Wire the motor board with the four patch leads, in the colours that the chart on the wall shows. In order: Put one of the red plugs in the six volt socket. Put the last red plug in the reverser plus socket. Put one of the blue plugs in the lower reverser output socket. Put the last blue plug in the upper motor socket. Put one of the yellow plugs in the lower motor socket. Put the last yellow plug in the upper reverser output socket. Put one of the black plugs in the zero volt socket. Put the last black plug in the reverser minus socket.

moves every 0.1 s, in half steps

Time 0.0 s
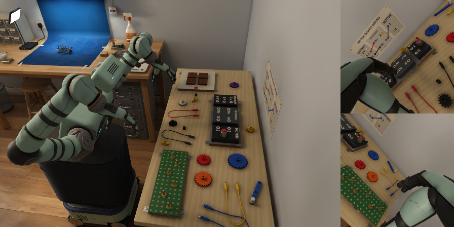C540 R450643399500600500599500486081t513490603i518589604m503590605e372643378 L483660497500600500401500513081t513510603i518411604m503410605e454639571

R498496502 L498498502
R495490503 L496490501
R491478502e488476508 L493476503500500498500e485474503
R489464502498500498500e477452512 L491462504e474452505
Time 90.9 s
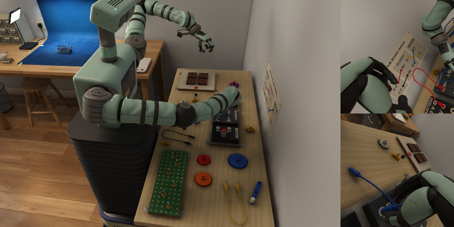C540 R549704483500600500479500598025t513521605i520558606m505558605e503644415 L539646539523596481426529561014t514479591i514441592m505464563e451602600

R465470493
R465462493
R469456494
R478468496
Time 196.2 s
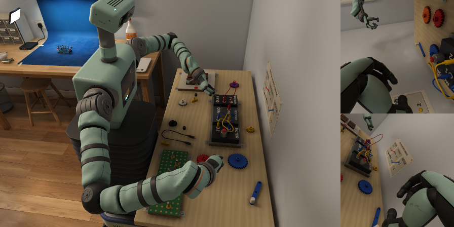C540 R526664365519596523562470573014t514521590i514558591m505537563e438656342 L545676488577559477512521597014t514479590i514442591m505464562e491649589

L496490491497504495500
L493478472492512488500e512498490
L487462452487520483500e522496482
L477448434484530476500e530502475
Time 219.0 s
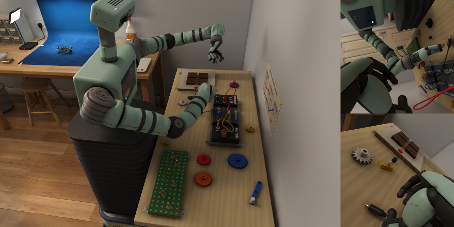C540 R531713510490599502520500598014t514521590i514558591m505537563e492668424 L557664543543561433578513562014t514479590i514442592m505463562e487651592

hold
R496512499e502496502
R494526499e504494503
R495530497e504496503 L496496497
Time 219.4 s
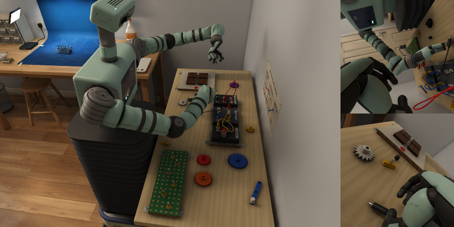C540 R530717510490599502520500598014t514521590i514558591m505537563e493668424 L557664543543561433578513562014t514479590i514442592m505463562e487651592

R495532497e501498504
R496530497e498502508
R496526497e498502510
R496518497e500498508
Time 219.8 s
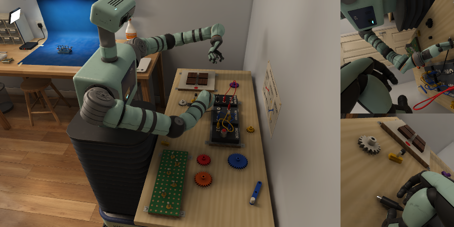C540 R530724510489599502520500598014t514521590i514558591m505537563e493668425 L557664543543561433578513562014t514479590i514442592m505463562e487651592

R496506497e501494506
R496500499e501496504
hold
hold
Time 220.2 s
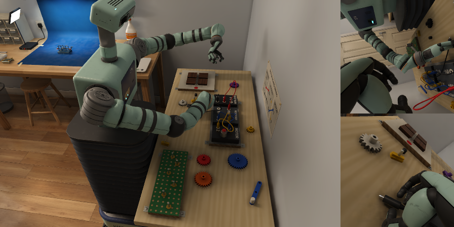C540 R530725510490599502520500598014t514521590i514558591m505537563e493667425 L556664543543561433578513562014t514479590i514442592m505463562e487651592

hold
R498496498t500502500i500497500
R498498498t500504500i500495500e503492505
Rt500504500e505488505
Ri500495500
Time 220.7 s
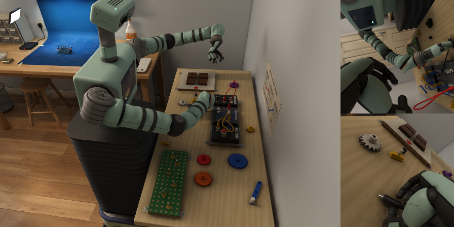C540 R530725510489599502520500598010t514524590i514555592m505537563e494666425 L556664543543561433578513562014t514479590i514442592m505463562e487651592

Rt500502500i501495500
Rt500502500i501495500
Rt500502500i501495500
Rt500503500i500495500
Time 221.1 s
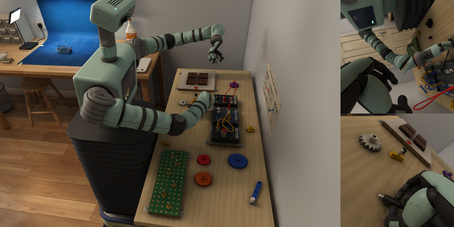C540 R530725510489599502520500598004t515526590i515550592m505537563e494666425 L557664543543561433578513562014t514479590i514442592m505463562e487651592

Rt500503500i500495500
Rt500500499i500499499m500500499
Rt501502498i501497497m500500498
Rt500504497i501495496m500500497
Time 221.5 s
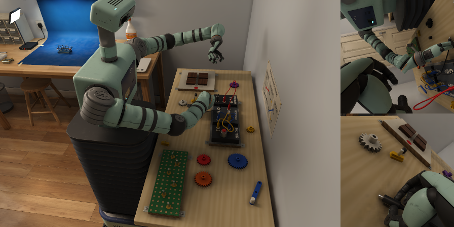C540 R530725510489599502520500598003t514526591i515548592m505537562e494666425 L557664543543561433578513562014t514479590i514442592m505463562e487651592

Rt501505498
Rt501506498i501494498m500500497
R498494498t501507498i501493497
R498486498t501510496i502491495m500500497
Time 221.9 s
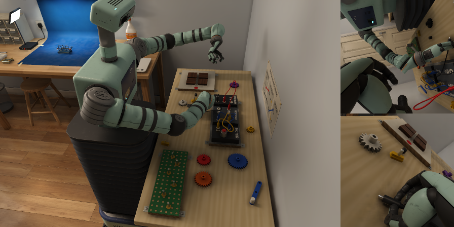C540 R530725509490599502520500598002t515527590i516547591m505537559e494666425 L557664543543561433578513562014t514479590i514442592m505463562e487651592

R496474499498500498500i502491495
R498462500500498492500t501511495i502490494m500500497
R500452498501494486500
R503448496500492480500m501500498
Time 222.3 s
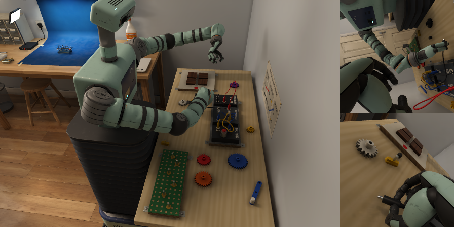C540 R531718510496600502518499598001t514528590i516547591m505537556e496662422 L557664543543561433578513562014t514479590i514442592m505463562e487651592

R502448498499492477500m501500498e518466483
R502448498499492475500e515466485
R504448499500490471500e511472484
R509450498500488469500i502490495m500501499e509474486
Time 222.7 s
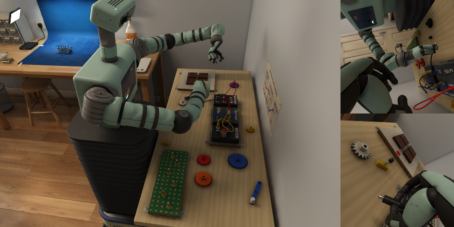C540 R532708509512599501512497599001t514528590i516547591m506537554e500655418 L557664543543561433578513562014t514479590i514442592m505463562e487651592

R511456496500488469500
R515460497501488467500
R519466498501488467500
R523472499499488467500
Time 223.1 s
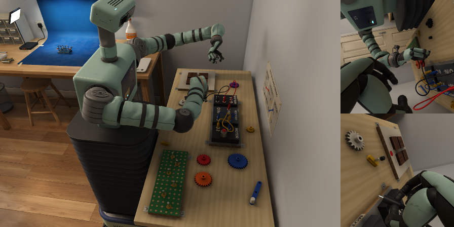C540 R537698509539592504501495600002t514528590i516547592m506538553e501651415 L556664543543561433578513562014t514479590i514442592m505463562e487651592

R527478495499490467500
R532486494501490467500
R535494497501488467500
R535502497500488469500
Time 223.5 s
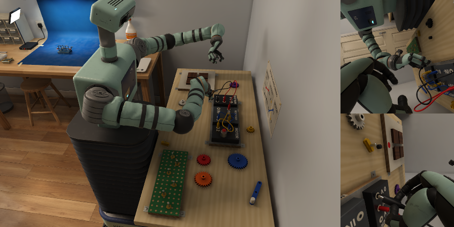C540 R546695509560580508491497600002t514528590i516547592m506538553e501652413 L556664543543561433578513562014t514479590i514442592m505463562e487651592

R536510495500490471500
R531516496499492473500
R527520495500494478500
R523526497500494482500
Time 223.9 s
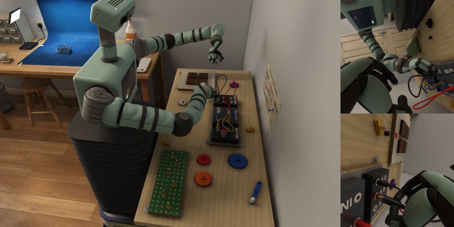C540 R554699509573567512484500599002t514528590i516547592m506538553e499656414 L557664543543561433578513562014t514479590i514442592m505463562e487651592

R517530497499494484500
R507528497
R500520498
R498510498
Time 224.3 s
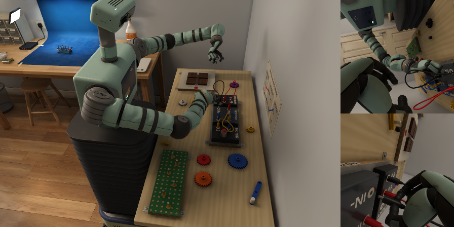C540 R557705509578561514481501598002t514528590i516547592m506538553e498660415 L557664543543561433578513562014t514479590i514442592m505463562e487651592

R496502497
hold
hold
R498500498508506502500
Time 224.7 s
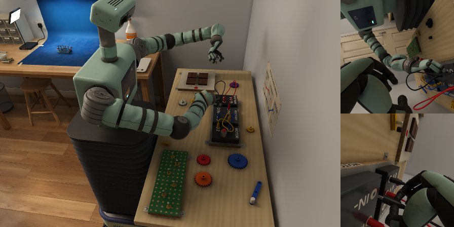C540 R557706508578561514481501598002t514528590i516547592m506538553e497661415 L556664543543561433578513562014t514479590i514442592m505463562e487651592

R498504498512510500500
R496508497508506500500
R496506497
R496504497
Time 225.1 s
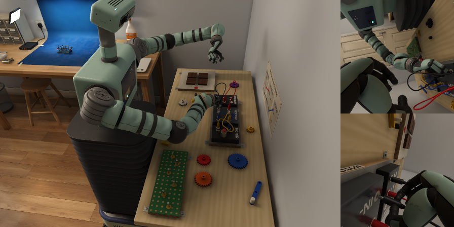C540 R557708508578561514486495599002t514528590i516547592m506538553e495666415 L556664543543561433578513562014t514479590i514442592m505463562e487651592

R496504499
R495502497
R493502494
R493502494
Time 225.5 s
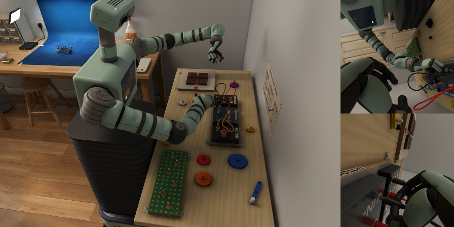C540 R556709508578561514486495599001t513528590i516547592m506538553e494667415 L556664543543561433578513562014t514479590i514442592m505463562e487651592

hold
hold
hold
hold
R499502496t505518490i504483488
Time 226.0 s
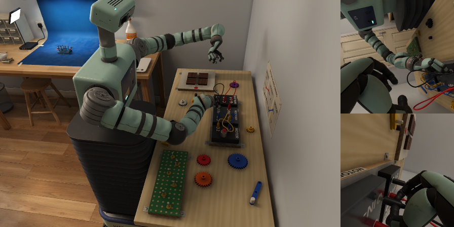C540 R556709508578561514486495599001t513528590i516547592m506538553e494667415 L556664543543561433578513562014t514479590i514442592m505463562e487651592

R497504495502500500500t506526482i506477479m500500501
R497510493508500502500t507528479i507475476
R498516491516500503500i507474476m499500500
R500522490520500502500
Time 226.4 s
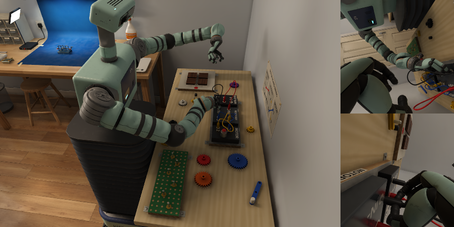C540 R556710508577561518486488598000t513529590i515547592m506538554e493670413 L556664543543561433578513562014t514479590i514442592m505463562e487651592

R500524488522500502500m500500499
R498526487522500504500t507527479i507473475
R498526487520500504500
hold
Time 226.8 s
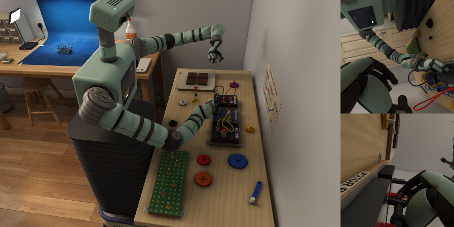C540 R556712507576559529486472595000t508533588i515550592m506538553e489675412 L556664543543561433578513562014t514479590i514442592m505463562e487651592

Rt511523482i508471473
R499508494492502498500
R499502496484502497500
R499502496486500497500 L498496498
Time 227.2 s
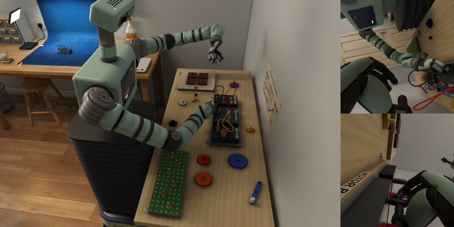C540 R556712507576559525487476596000t508533588i515550592m506538553e490675412 L556664543543561433578513562014t514479590i514442592m505463562e487651592

R499502496
hold
hold
R498498500t509520484i507473478
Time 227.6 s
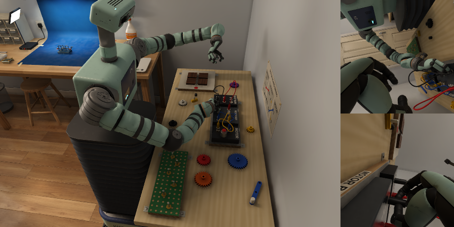C540 R556712507577560524486478597000t509533588i515550592m506538553e490674412 L556664543543561433578513562014t514479590i514442592m505463562e487651592

R497492505t508518487i506475481
R497490505t507517489i505477484
R496494501t507517489i505479486
R496504497t507517489i504481487
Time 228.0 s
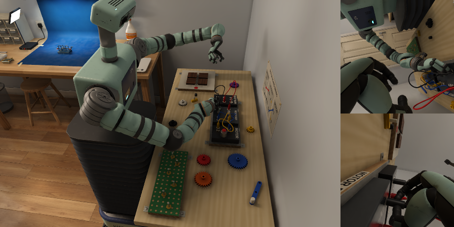C540 R556712508577560524486479597000t510530589i516547592m506538553e490674413 L557664543543561433578513562014t514479590i514442592m505463562e487651592

R495514495t507516490i504482488
R497514493t507516491i504483489
R499510496t507515491
R498502498
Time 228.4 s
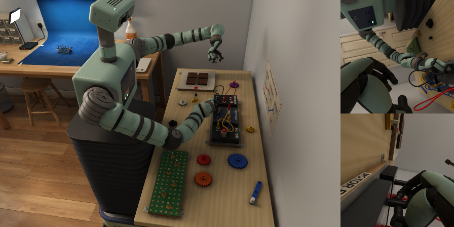C540 R555713508577560524486478597000t508531589i515547592m506538553e490674413 L556664543543561433578513562014t514479590i514442592m505463562e487651592

R498494498t508515492i504483489
R498494498
hold
R496496497t506515491i503484490
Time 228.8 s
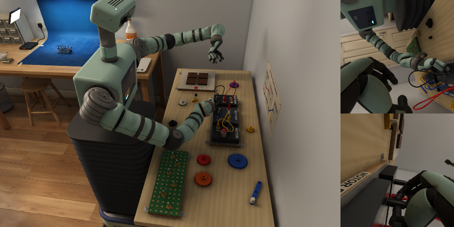C540 R556712508576560524486479597000t509530589i515547592m506538553e490674413 L557664543543561433578513562014t514479590i514442592m505463562e487651592

hold
Rt505512494i503488493
Rt501504498i500495498
Rt500499500i499500500
Rt500499500i500501500
Rt500498500i500502499
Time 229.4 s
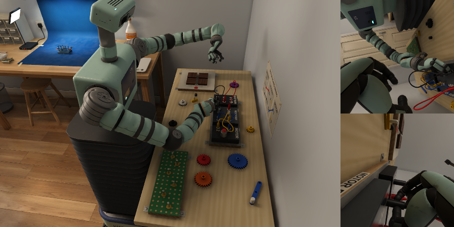C540 R556712508577560524486479597003t509528590i515549593m506538553e490674413 L556664543543561433578513562014t514479590i514442592m505463562e487651592

Rt501498500i500502499
Rt501494500i499506499m500500501
Rt503491501i499511499m500499505
Rt503495501i499509499m500498506
Rt503498501i499504500m500499506
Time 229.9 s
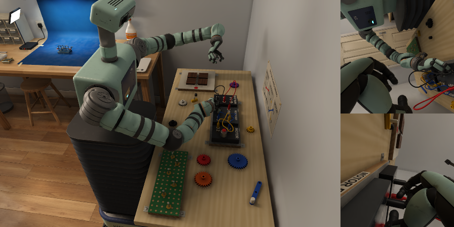C540 R556712508577560524486479597014t511520590i514558591m506537557e490674413 L556664543543561433578513562014t514479590i514442592m505463562e487651592

Rm500500503
Rt502500500i500499500m500500503
R496496499m499500503
R490490498m499500503
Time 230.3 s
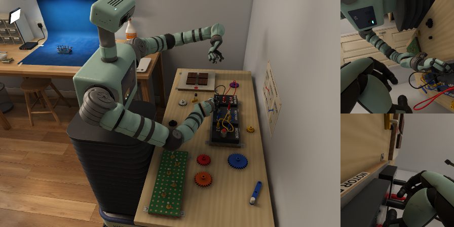C540 R555712508577560524486479597014t514521590i514558592m506536561e490674413 L556664543543561433578513562014t514479590i514442592m505463562e487651592

R485480495m499501504
R475462491m500501501
R467448489
R462440486
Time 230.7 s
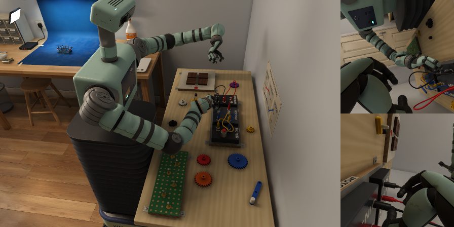C540 R552706507577560524486479597014t514521590i514558591m505537563e489675408 L556664543543561433578513562014t514479590i514442592m505463562e487651592

R458436485
R456432487
R454428486
R450426484
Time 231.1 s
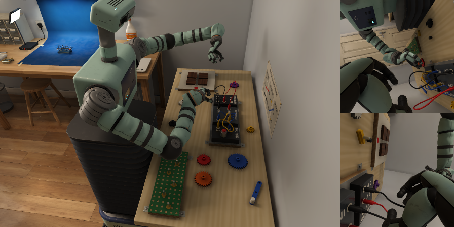C540 R543692504577560524486479597014t514521590i514558591m505537563e489673401 L556664543543561433578513562014t514479590i514442592m505463562e487651592

R446426483
R456436485
R469454490
R483474494
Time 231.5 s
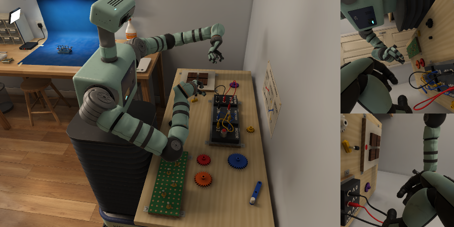C540 R533678501577560524486479597014t514521590i514558591m505537563e490671398 L556664543543561433578513562014t514479590i514442592m505463562e487651592

hold
hold
hold
hold
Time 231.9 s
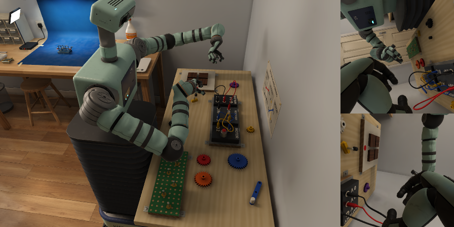C540 R532676500577560524486479597014t514521590i514558591m505537563e490671397 L556664543543561433578513562014t514479590i514442592m505463562e487651592

hold
hold
hold
hold
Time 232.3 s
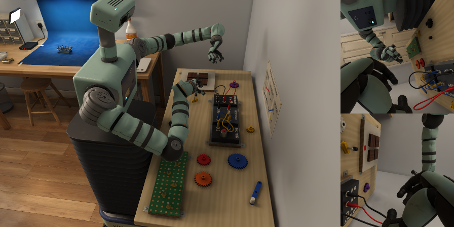C540 R532676500577560524486479597014t514521590i514558591m505537563e490671397 L556664543543561433578513562014t514479590i514442592m505463562e487651592

done
